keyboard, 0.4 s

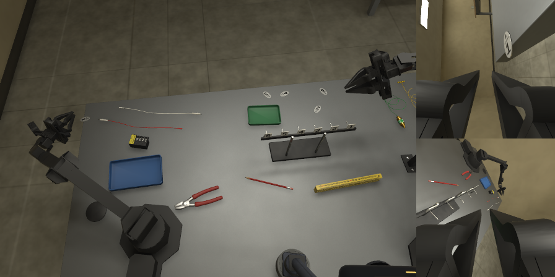R 372 782 590, -91 40 -14, -42 -81 41, 12. L -644 1061 720, 41 8 91, -10 99 -5, 18. Camera 1094, -6 87 48, 100 7 0

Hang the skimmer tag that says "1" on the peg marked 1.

L> d1 f4 s1 l1 x1
